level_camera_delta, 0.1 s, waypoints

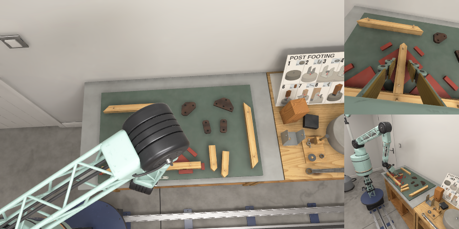R -156 1352 310, -2 81 58, 100 -1 4, 47. Base. Camera 1408, -4 94 33, 100 4 0

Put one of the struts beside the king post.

R500470490500501501500 B500500500
